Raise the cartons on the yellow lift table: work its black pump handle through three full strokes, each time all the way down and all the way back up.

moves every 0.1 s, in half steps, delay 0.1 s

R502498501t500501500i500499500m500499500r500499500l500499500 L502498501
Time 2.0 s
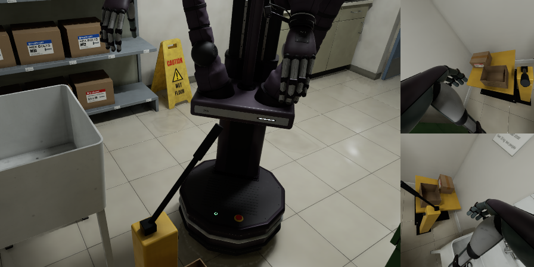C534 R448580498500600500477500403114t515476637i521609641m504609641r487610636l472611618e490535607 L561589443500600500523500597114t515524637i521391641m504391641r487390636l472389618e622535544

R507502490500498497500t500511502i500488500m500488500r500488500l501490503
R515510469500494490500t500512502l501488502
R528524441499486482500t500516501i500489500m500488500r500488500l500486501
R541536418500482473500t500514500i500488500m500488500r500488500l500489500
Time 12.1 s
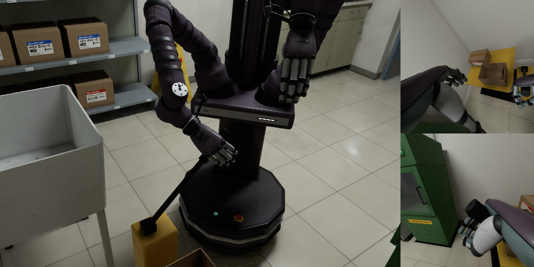C534 R533652453568570522541488410000t511539634i523542640m504545640r487546636l473548621e470564535 L561589442500600500523500597114t515524637i521391641m504391641r487390636l472389618e622534545

R480464490t500491503i499504501
R502500504501500498500t500497502
R525536516492500514500t501499501i499499499
R544568528484500525500t502500501
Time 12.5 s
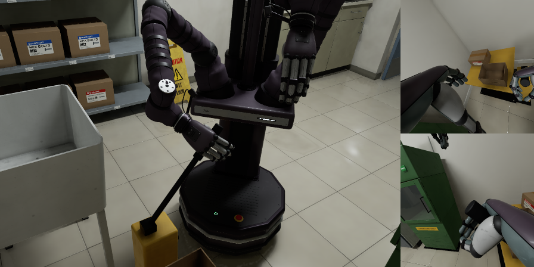C534 R530646451573564525540489409003t512528638i522547641m504545640r487546636l473548621e468566535 L561589443500600500523500597114t515524637i521391641m504391641r487390636l472389618e622535545

R557596537478500533500t502502501
R560614540477500538500t501500500i500498499m500499499
R556626539476500539500t502516495i498490495m500495497
R549634534475500541500t504530488i497483491m500491495
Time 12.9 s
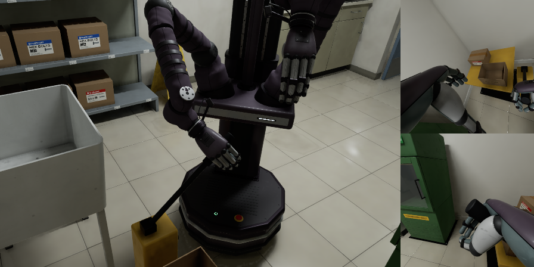C534 R538663456559579516543486411000t514529638i521545640m504545640r487546636l473549621e471565534 L561589443500600500523500597114t515524637i521391641m504391641r487390636l472389618e622534545

R540638527475500541500t505535484i497482489m501491495
R531642523475500541500t501496503i502503502m500503502
R523638517476500539500t501495503i503503501m500504502
R515628513478500536500t500497502i501503501
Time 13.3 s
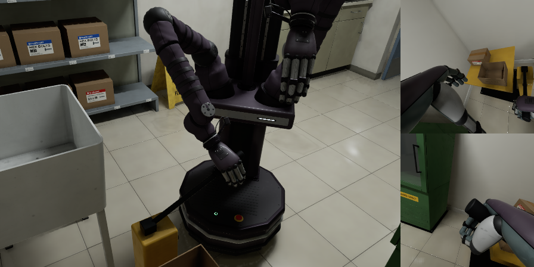C534 R544686459538592503547484413000t514536637i521545641m504544640r487546636l473549621e470572528 L561589443500600500523500597114t515524637i521391641m504391641r487390636l472389618e622534545

R507604508480500530500t500501501
R504576505486500519500t501503499i499497499m500499499r500496500l500496500
R500540503t503518493i498488494m500494497
R500504503500500500500t504531485i497481490m501490495
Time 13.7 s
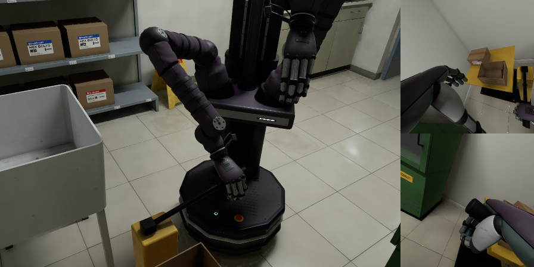C534 R544703460522597493550483415000t514536638i521545641m504546640r487544636l473546621e467587521 L561589442500600500523500597114t515524637i521391641m504391641r487390636l472389618e622535545

R499464502508500489500t505531484i497481489m501491495
R497426500514502478500t504521490i498485492m501493496
R491392496519502467500t503512495i499489495m500495498
R483374493523500462500t501504498i498494498m500496499
